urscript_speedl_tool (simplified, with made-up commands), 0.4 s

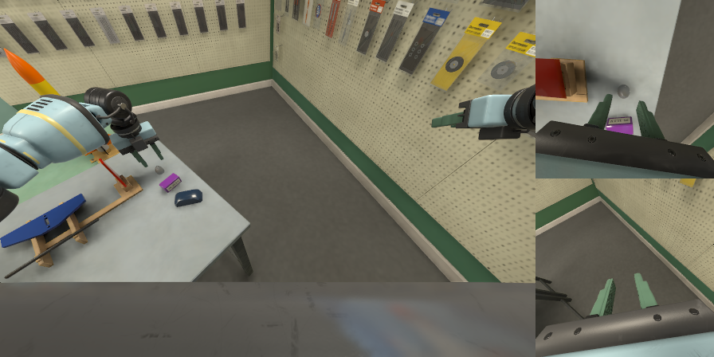R 409 246 345, 1 70 71, 100 -1 -1, 34. L -403 457 428, 1 100 0, 78 -1 63, 43. Base. Head 0 53. Camera 524, 0 80 60, 100 0 0

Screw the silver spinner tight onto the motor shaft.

right: speedl(in_tool([0.000, 0.000, 0.000, 0.00, 0.00, 0.00]), a=5)
right: rq_move(176)
left: speedl(in_tool([0.002, -0.006, 0.069, 0.00, 0.00, 0.00]), a=5)
left: rq_move(155)
set_base([0.000, 0.000, 0.000])
set_head([0.00, 0.00])
